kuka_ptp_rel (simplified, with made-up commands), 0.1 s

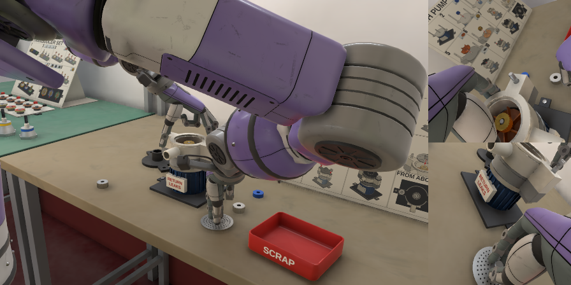R joints 67 57 -94 114 34 -36 39, 389 -138 19, 0 0 -100, 77 64 0, 5, tips 15 35 124, 24 54 125, 6 57 126, -10 43 57. L joints 96 32 -106 105 51 -45 50, 469 2 125, 0 1 -100, -77 64 0, 96, tips 15 12 123, 24 -105 124, 7 -106 125, -10 -40 66. Torso joints 521. Base. Camera -167 -525 416, 77 55 -33, 59 -81 3

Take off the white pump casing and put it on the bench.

R: GRIP(0.0)
R: SET_thumb({thumb_x 0.0, thumb_y -4.4, thumb_z 1.1})
R: SET_index({index_x 0.8, index_y 1.8, index_z 0.1})
R: SET_middle({middle_x -0.5, middle_y 2.5, middle_z 1.0})
L: GRIP(86.2)
L: SET_thumb({thumb_x 0.0, thumb_y -4.1, thumb_z 0.6})
L: SET_index({index_x 0.0, index_y 2.5, index_z 0.7})
L: SET_middle({middle_x 0.0, middle_y 2.6, middle_z 0.0})
